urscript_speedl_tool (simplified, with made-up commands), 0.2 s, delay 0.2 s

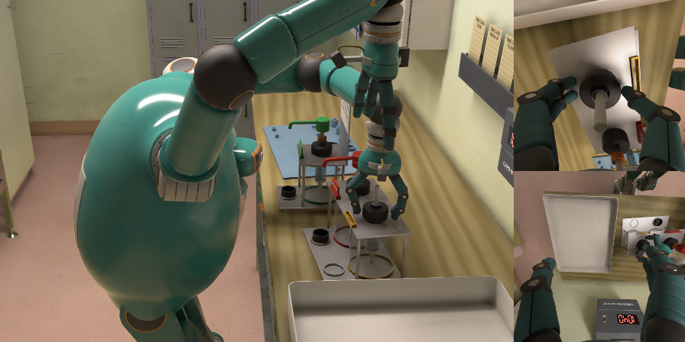R 201 419 1059, 0 100 0, -13 0 99, 126, tips 0 -75 146, 12 74 147, -12 74 147. L 259 704 1275, 0 100 -1, -99 0 15, 64, tips 0 41 145, 12 -40 146, -12 -40 146. Base. Camera 868, 0 43 90, 100 0 0

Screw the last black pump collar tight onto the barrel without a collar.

right: speedl(in_tool([0.000, 0.000, 0.000, 0.00, 0.00, 0.00]), a=5)
right: rq_move(0)
right: set_thumb([0.000, 0.000, 0.000])
right: set_index([0.000, 0.000, 0.000])
right: set_middle([0.000, 0.000, 0.000])
left: speedl(in_tool([-0.001, -0.002, 0.005, -0.01, 0.00, -1.94]), a=5)
left: rq_move(125)
left: set_thumb([0.000, 0.000, 0.000])
left: set_index([0.000, 0.000, 0.000])
left: set_middle([0.000, 0.000, 0.000])
set_base([0.000, 0.000, 0.00])
